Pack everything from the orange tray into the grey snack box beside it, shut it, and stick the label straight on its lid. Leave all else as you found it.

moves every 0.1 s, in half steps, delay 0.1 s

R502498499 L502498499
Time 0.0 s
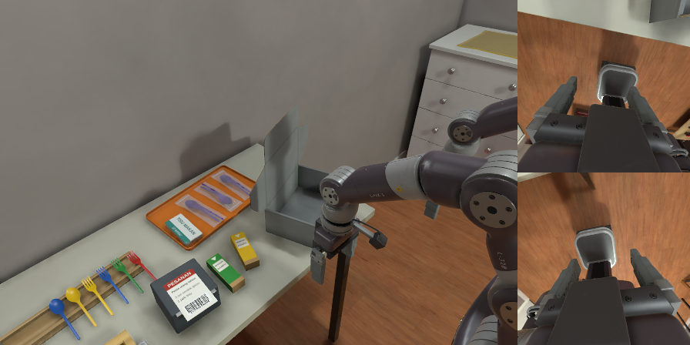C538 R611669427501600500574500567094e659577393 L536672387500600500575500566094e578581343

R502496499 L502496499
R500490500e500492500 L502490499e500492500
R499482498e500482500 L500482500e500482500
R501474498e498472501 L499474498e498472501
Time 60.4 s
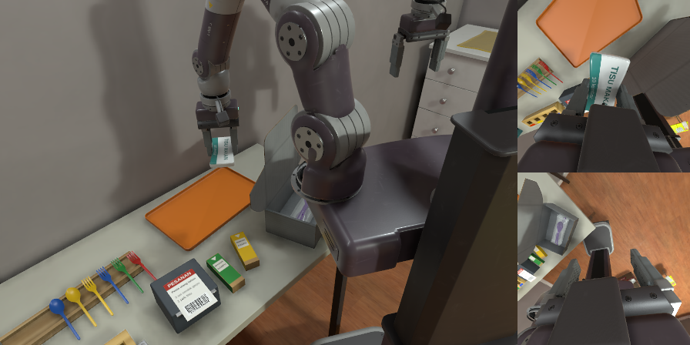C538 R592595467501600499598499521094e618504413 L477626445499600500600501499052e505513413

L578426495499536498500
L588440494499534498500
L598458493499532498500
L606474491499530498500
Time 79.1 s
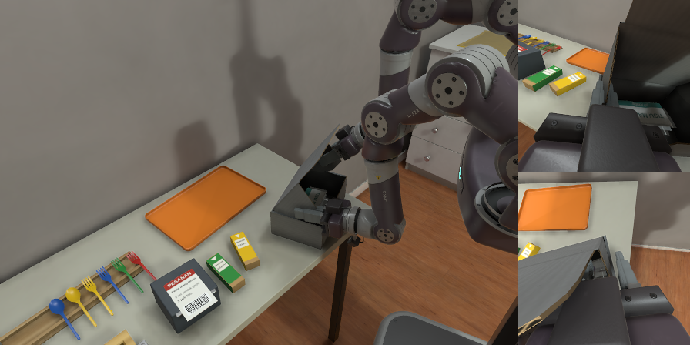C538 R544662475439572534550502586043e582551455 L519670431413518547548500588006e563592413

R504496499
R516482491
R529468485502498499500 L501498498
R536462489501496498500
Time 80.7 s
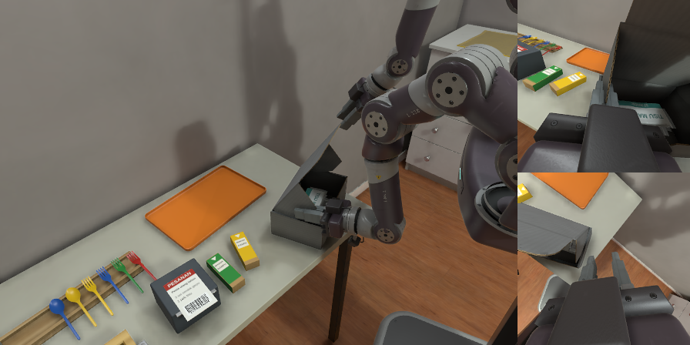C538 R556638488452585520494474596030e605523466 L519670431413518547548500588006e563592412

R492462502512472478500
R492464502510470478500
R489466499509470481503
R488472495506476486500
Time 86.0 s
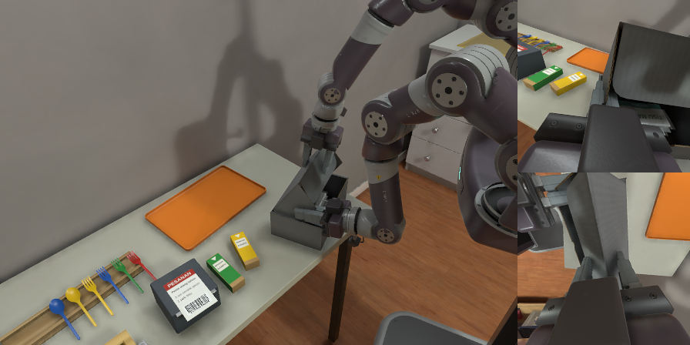C538 R534655455489599501411490544046e582542451 L519670431413518547547500588006e563592412

hold
L502498501500502500518
hold
L502498499
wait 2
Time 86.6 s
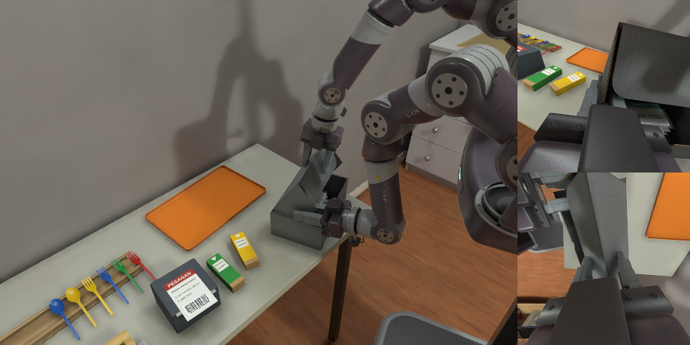C538 R534655455489599501411490544046e582542451 L519670431414518547548500588024e562592412

hold
L515496493
L536492481
L558486470
L570484462
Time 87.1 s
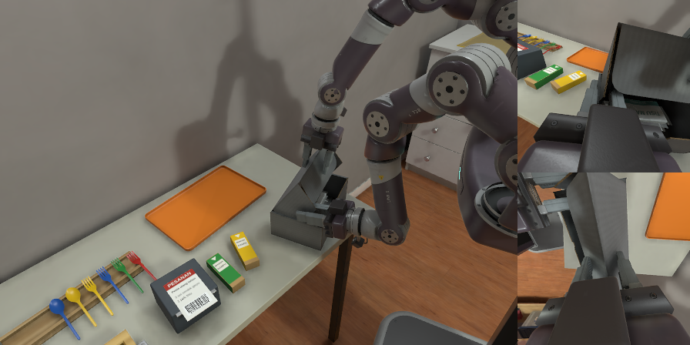C538 R534655455489599501411490544046e582542451 L524669428414518547548500588024e566592413

R507502496501500502500 L564480455
R515508493501500504500 L546478446
R520516490500500508500 L522476441
R520522490501500510500e503502497 L499476442e465492448
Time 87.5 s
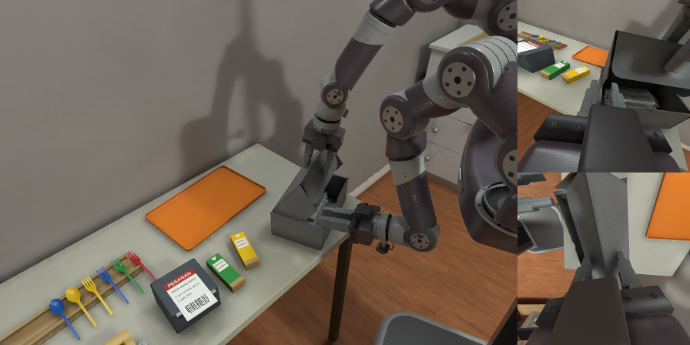C538 R536656454486599501411487544047e582541450 L536665418414518548548500587024e571591413

R518524490502500512495e501508496 L489480457e464488444
R518526490502498512500e499510498 L494490479
R520530490499498509497e495514497
R520532492500500506500
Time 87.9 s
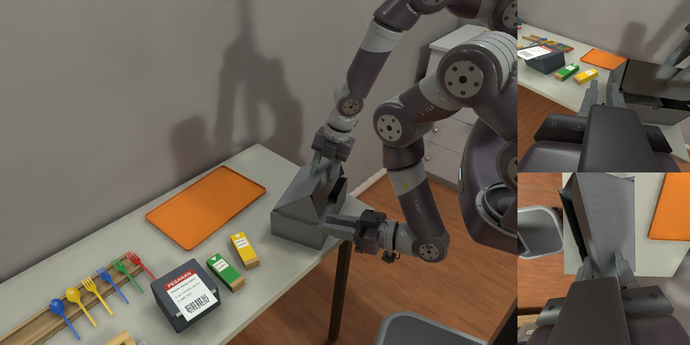C538 R540662452478597502412479543040e582543449 L534662411414518547548500588024e566590405

R519532492500500500500
R520530490500500494500
R519530488499502490504
R519532488498502486500
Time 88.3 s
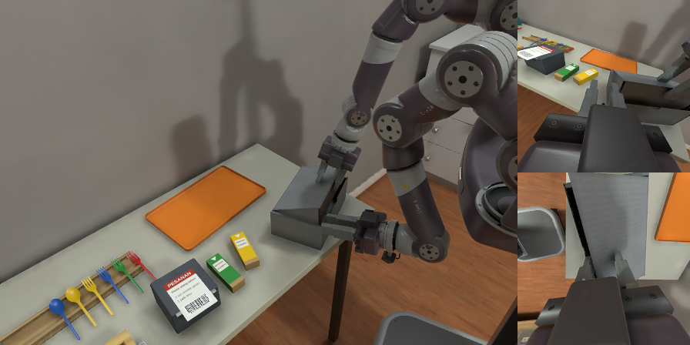C538 R544669450478598501412480544043e580547449 L534662411414518547548500588024e566590405

R517530488499500484510
R517526488499500484500
R514524491498502486510
R509522495498502488500
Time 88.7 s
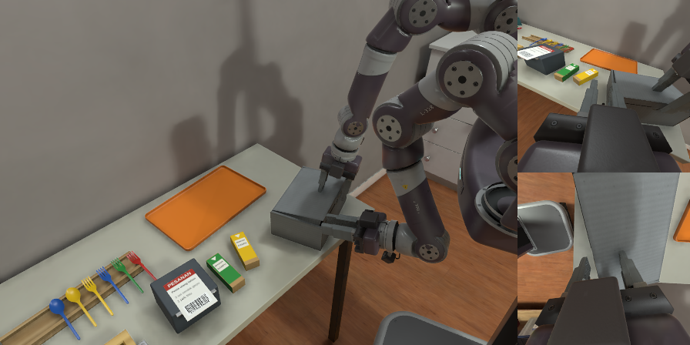C538 R547675448489599501411490544065e577553447 L534662411414518547548500588024e566590405

R504518499500500492500
hold
hold
hold
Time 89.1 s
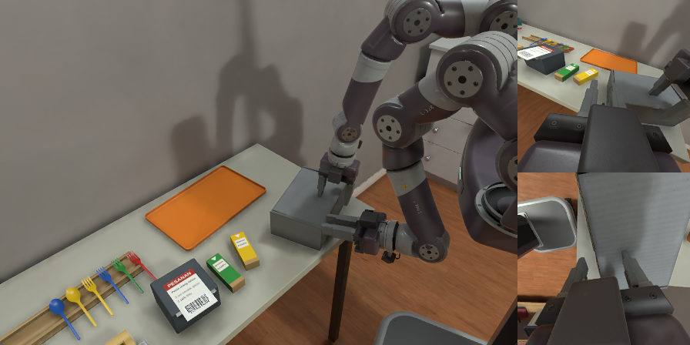C538 R548678448494600501411494545065e576555447 L534662411414518547548500588024e566590405

hold
hold
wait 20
R502472499498510499500e500502500 L482480495508500491500e472468465
R502442499498520499500 L461462489518500482500
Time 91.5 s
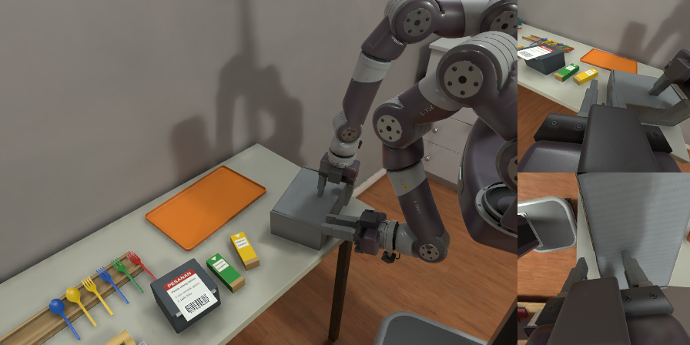C538 R548676448495600500412495547065e577554447 L533661411414519548548497588024e564587403

R496422501499530502500e516464499 L452460486525500478500e439428416
R495426504499534502496 L452468487528500475500
R489440512496538501500 L455480491527502473500
R482462518496538501496 L456492495527502473503
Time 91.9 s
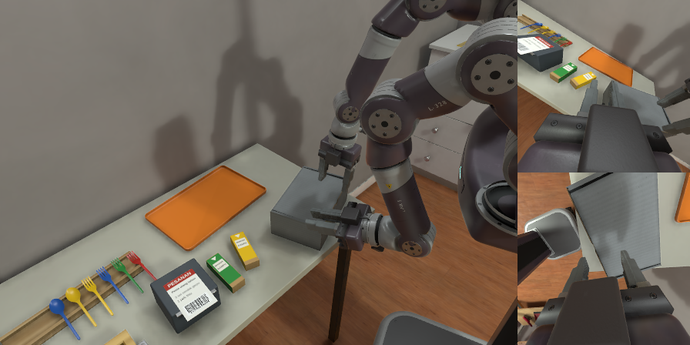C538 R546661449493600500426495567061e582542448 L522654408418525552545472585024e552574386

R479478519498538501500 L458500498527500473500
R477482520498538501497 L458502498529500472500
R479484519498538501500 L460500498529502472500
R479482519498538501496 L460500498527502473500
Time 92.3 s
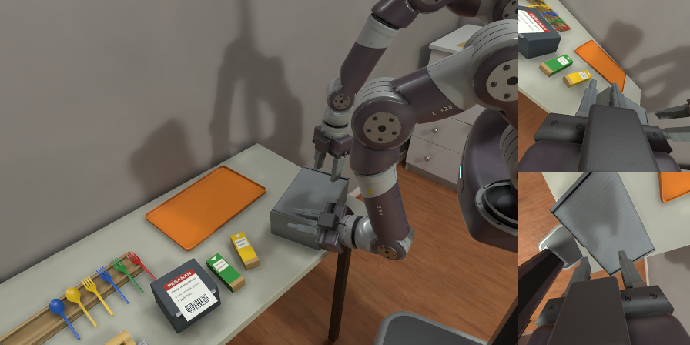C538 R541658453493600501448496585054e583541450 L512655408424529558537446575027e546570376

R481484519498538501500 L459500496527502473500
R479484521498538501497 L460500498527500473503
R479484521498538501500 L460498498527500473500
R477482522498538501496 L460498498527502473500
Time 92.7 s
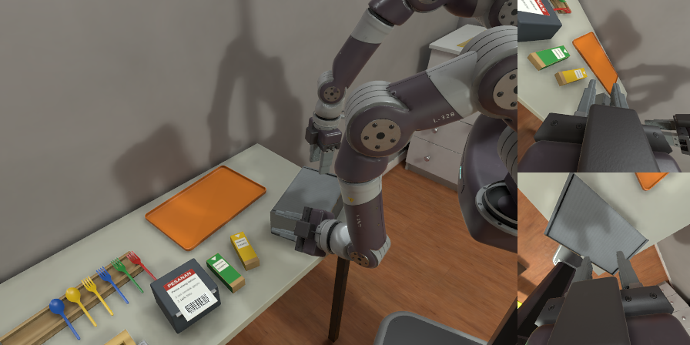C538 R536654457493600501474497597047e582542452 L503655407431532565525426562030e541568369

R481484519500536500500 L460498498527502473500
R481484519501536502497 L460498498527500473500
R479482519499538502500 L460498498527500473500
R479482521498538501496 L460498498529500472500
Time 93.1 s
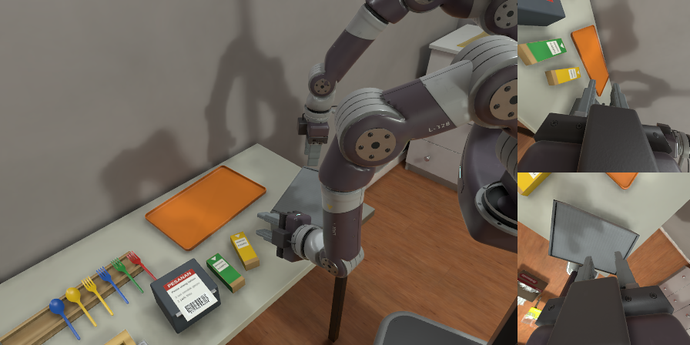C538 R531651461493600503502498600040e581542454 L494655407438531572508411545030e537568364

R479484521498538501500 L460498498530500474500
R479484519499538502497 L460496498528500475503
R479484519499538502500 L463496497524502476500
R481482519498536501497 L472496498519502480500
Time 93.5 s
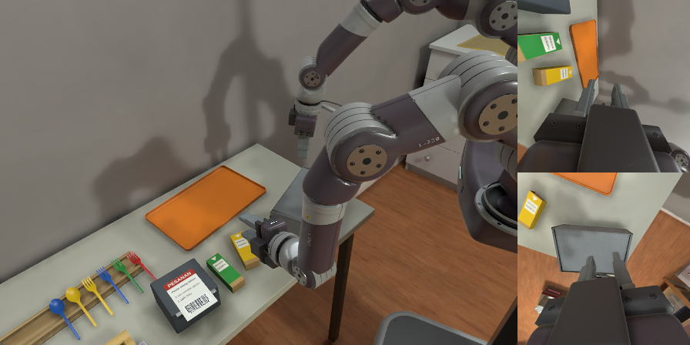C538 R525648465494600503530499595033e580544456 L485655406445527579490404526033e534572360

R482484518498532501500 L485498498511500488500
R486488515498528501500
R495492510499516502500
R501496504
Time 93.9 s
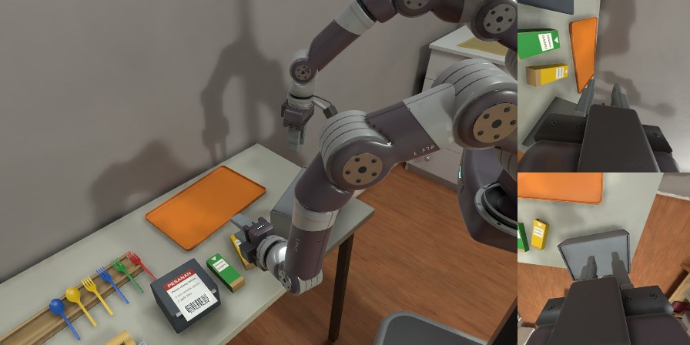C538 R522646468494600503548500588030e580545457 L482655406446526580485404522033e533573359

R502498501500500500500
hold
hold
hold
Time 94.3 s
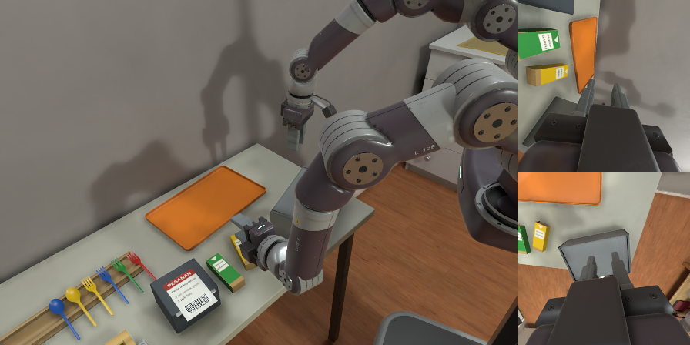C538 R522646468494600503548500588030e580545457 L482655406446526580485404522033e533573359

hold
R504498501 L502496501
L505496503
hold
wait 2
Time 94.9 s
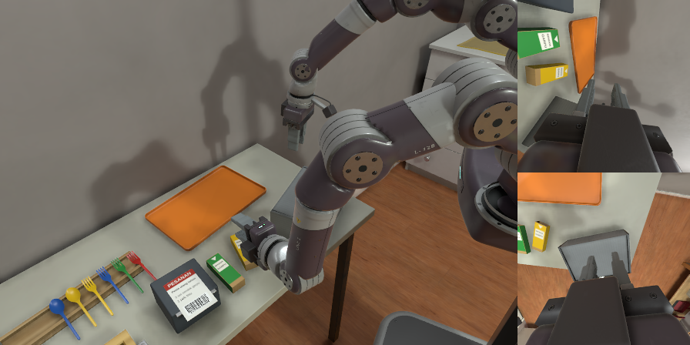C538 R522646468494600503548500588030e580545457 L483655406446526580485404522033e533573359

B499504501
B496514504
R504498499 B493529507
L500498492 B489542511
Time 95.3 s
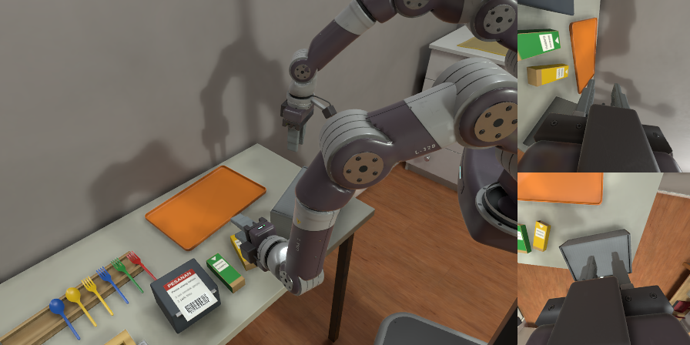C538 R521646467494600503548500588030e579545455 L482655404446527579485404522033e532573356

B487551513
B486555514
B486554514
B487548513
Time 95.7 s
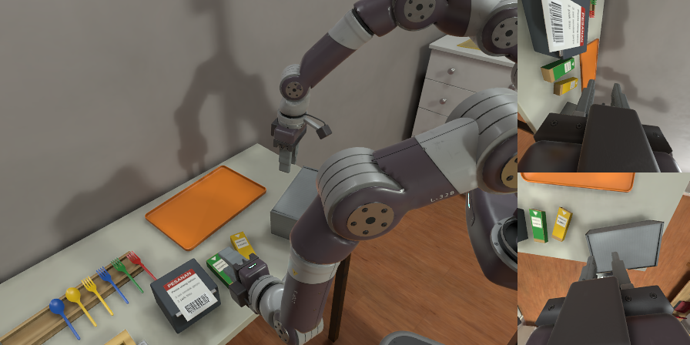C538 R513645437494600503544500590030e570545426 L476655373442526577484403521033e528573325

B490537510
B495522506
B498508502
hold
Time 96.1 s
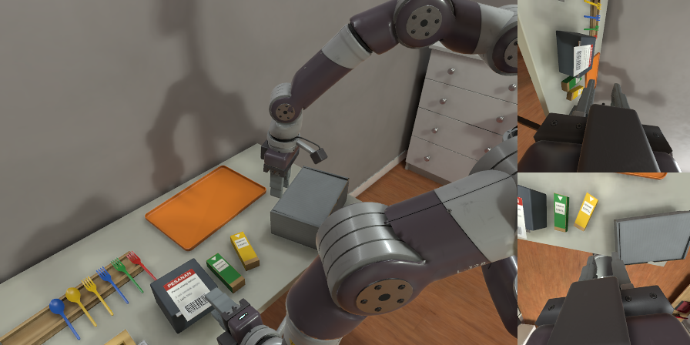C538 R508645420494600504542499591030e567545414 L473655355441526576484403520033e527573313

hold
hold
hold
hold
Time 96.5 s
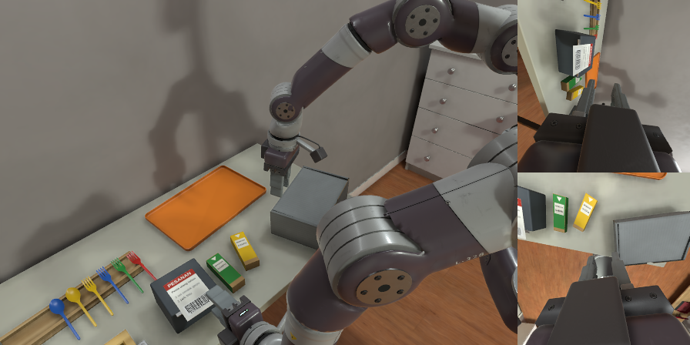C538 R509646422494600503542500591030e567545414 L474655357441527576484404521033e527573313

hold
hold
L496522507
L490548509500500500497
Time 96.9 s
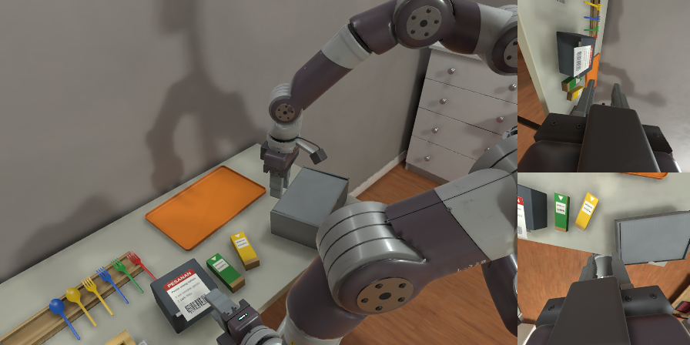C538 R508646421494600503542500591030e567545414 L473655356440526576484404521033e526575313

L485568513
L482578516500500500497
L481576520
L480560523498500501500
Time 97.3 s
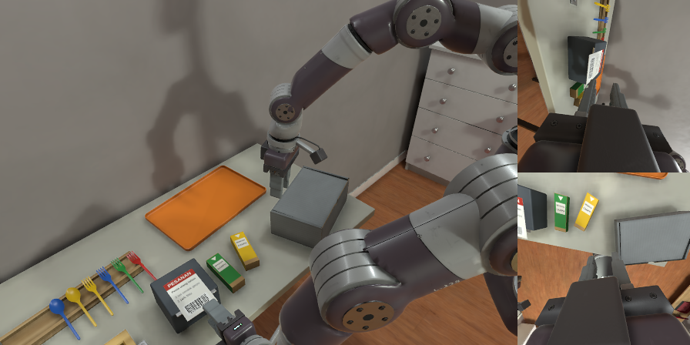C538 R508646421494600503542500591030e567545414 L470668359441526576484403520028e525587315

R504498501 L477536528
L476518532
L477506534
L478502532500500500500
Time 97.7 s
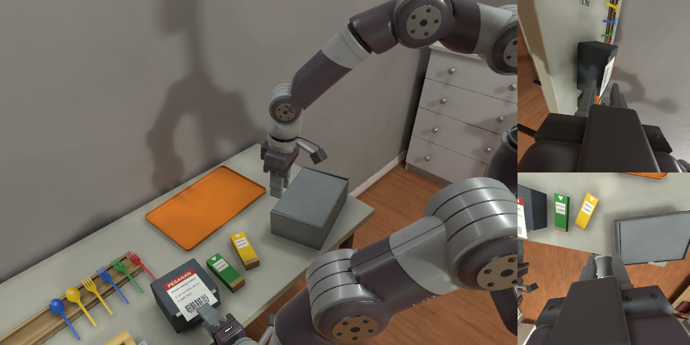C538 R509646421494600503542500591030e567545414 L464678365441526577484404521028e525599320

L487498519
hold
hold
L504498501501500502497
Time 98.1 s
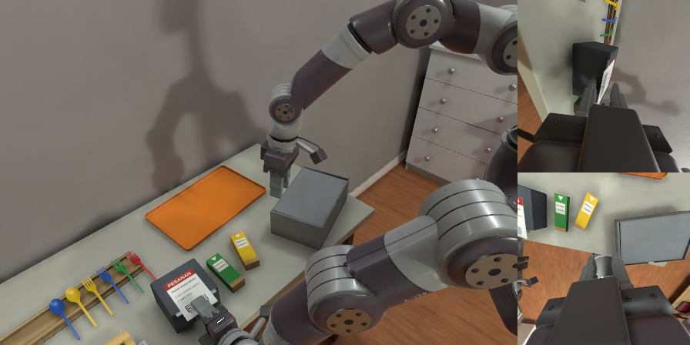C538 R508646421494600503542500591030e567545414 L461678369441526577484404521028e525600322

hold
L502498501500500500497
L502496499500500500497
L502496499500500500497
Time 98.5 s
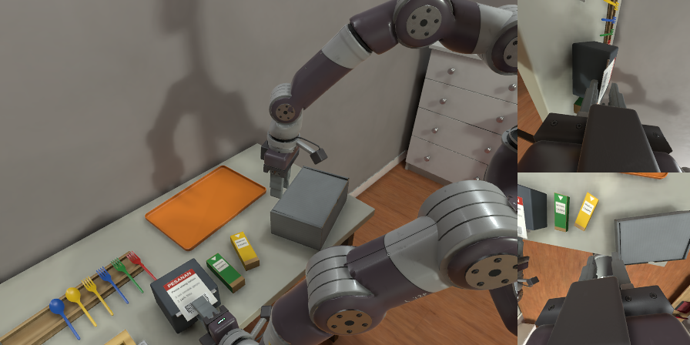C538 R508646421494600503542500591030e567545414 L461678369441526577484403520022e525601322

L502498501500500500497
L502498501498500501497
L502498501498500501497
L502496501500500500497
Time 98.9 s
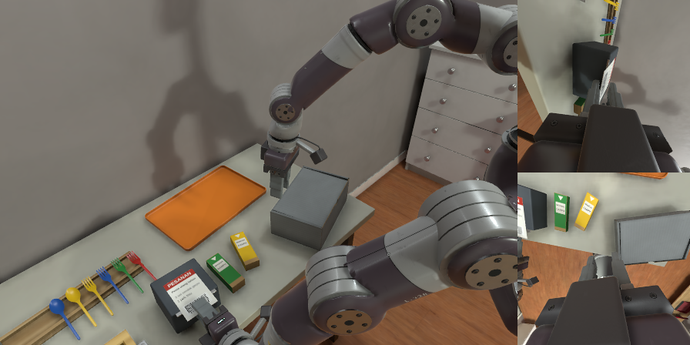C538 R508646421494600503542500591030e567545414 L461678369441526577484403521016e525600322

L502496501500500500497
L502496499500500500497
L502498499500500500497
L502498501500500500497
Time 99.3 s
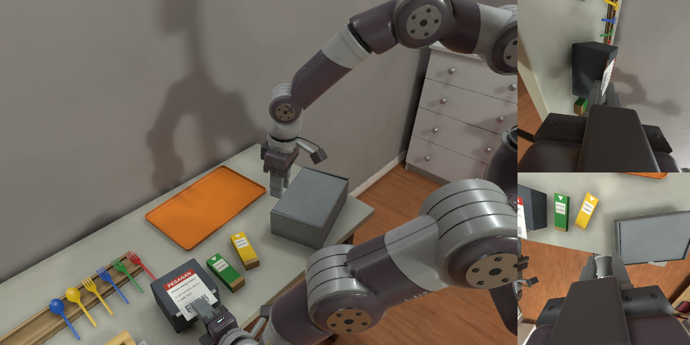C538 R508646421494600503542500591030e567545414 L461678369441526577484403521010e525600322

hold
L502498501500500500497
hold
hold
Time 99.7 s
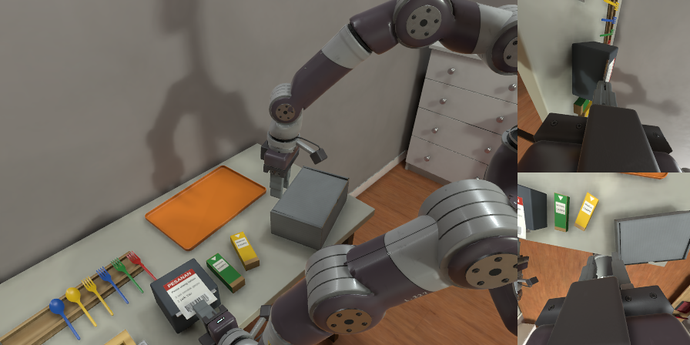C538 R509646421494600503542500591030e567545414 L461678369441526577484403521001e525600322

hold
L504480499
L504458499
L507440496
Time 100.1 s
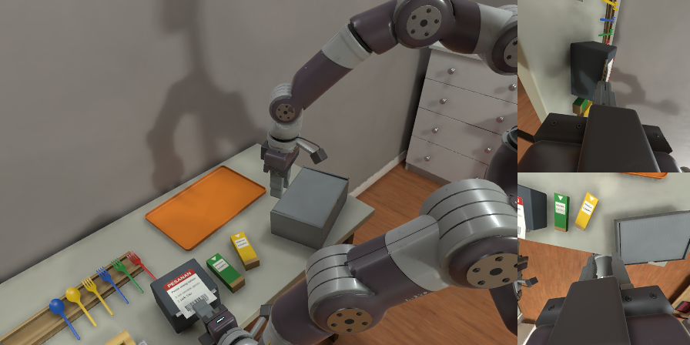C538 R508646421494600503542500591030e567545414 L461677369441526577484403521000e524599322

L510430493
L515418487
L523410487501500502500
L540416502501496502500
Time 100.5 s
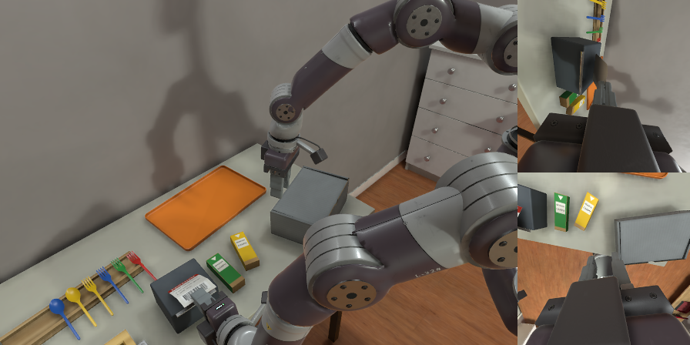C538 R509646421494600503542500591030e567545414 L463660366441526576484404521000e524578320

L558430524500490500500
L573456547500486500500
L579480561500484500500
L581492565500484500500
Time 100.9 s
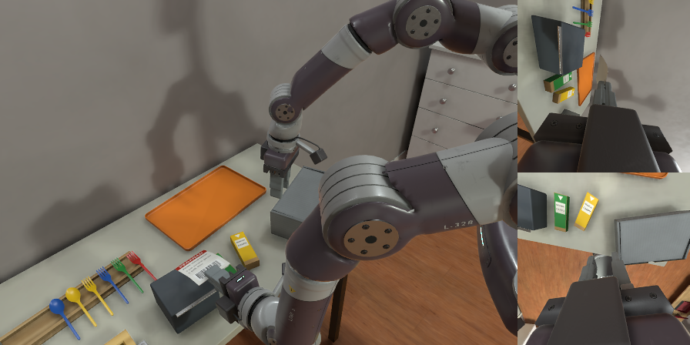C538 R509646421494600503542500591030e567545414 L474649370436527572483404520000e528567326

L581496565501484502500
L582496563501482502500
L582496563500482500500
L582496563500482500500
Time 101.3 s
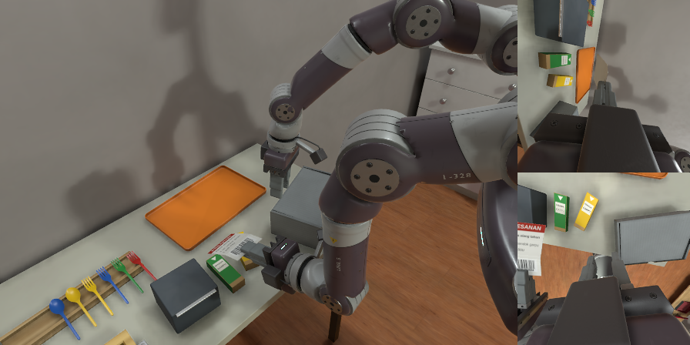C538 R508646421494600503542500591030e567545414 L490648384427526563480404517000e537564345

L580496563501482502500
L580494563501482502500
L582496563501482502500
L579496561500482500500
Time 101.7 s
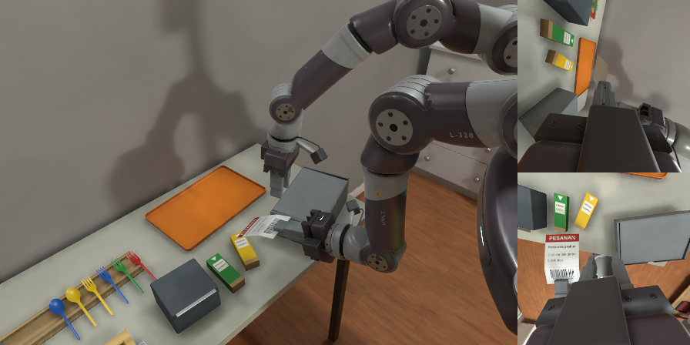C538 R509646421494600503542500591030e567545414 L508647398419526553478403515000e554563367

L577496560500482500500
L565496549500486500500
L551498537500490500500
L529498518500494500500
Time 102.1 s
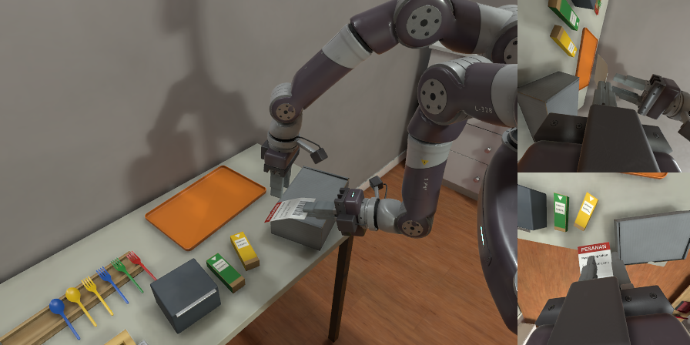C538 R509646421494600503542500591030e567545414 L524647410414526543477403512000e575563381

L510498505
hold
hold
hold
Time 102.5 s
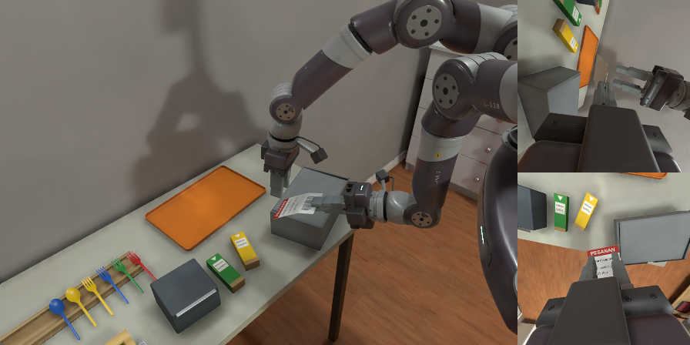C538 R509646421494600503542500591030e567545414 L527647413412526541476403511000e580563383

hold
L501498498
L499498496
hold
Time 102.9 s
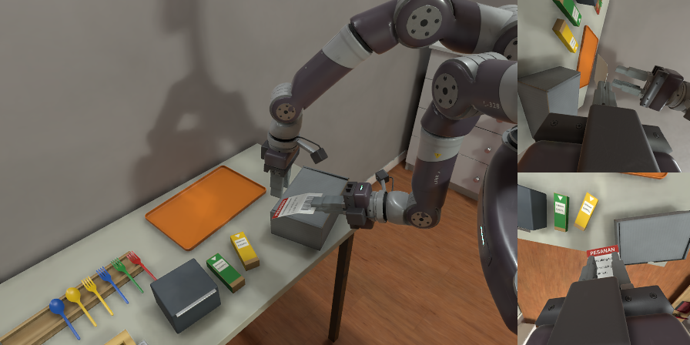C538 R509646421494600503542500591030e567545414 L527647413412526541476403511000e580563383

hold
hold
B500499500
B500491498
B500476494
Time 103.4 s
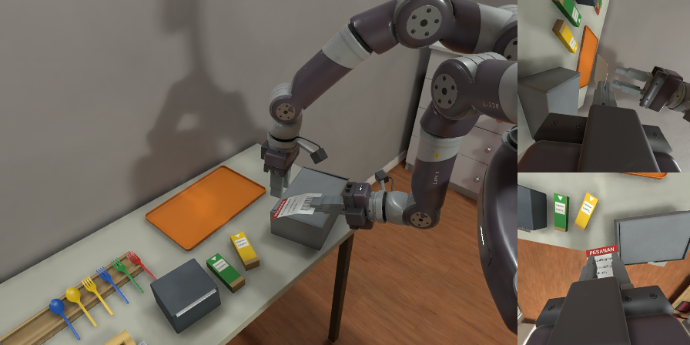C538 R509646421494600503542500591030e567545415 L527647413413526541476403511000e580563384

B499461490
B499451488
B499447487
B499451487
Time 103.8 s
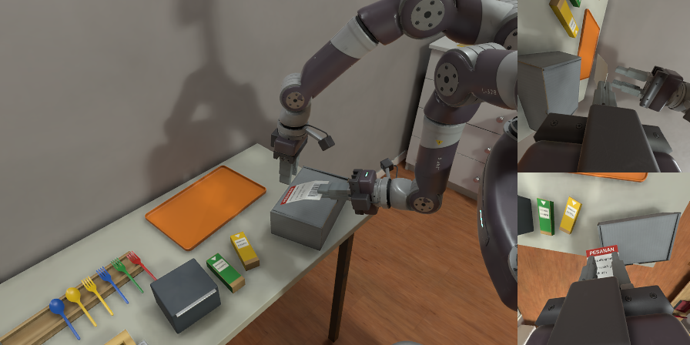C538 R518646441494600503545500590030e578545434 L536647432414526543477403512000e590563403

B499462490
B500478494
hold
L496500489
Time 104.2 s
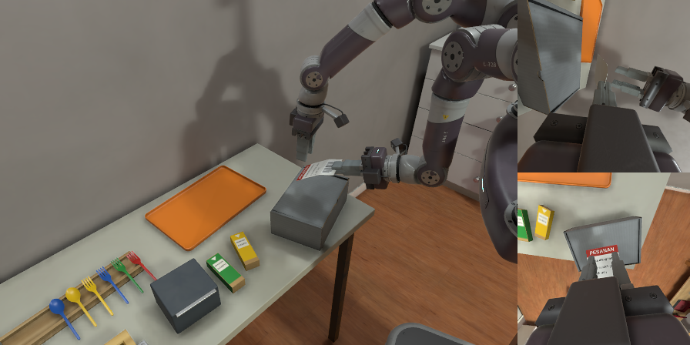C538 R527646456494600503547501588030e584545445 L545647447415526545477403513000e595563413

hold
hold
hold
hold
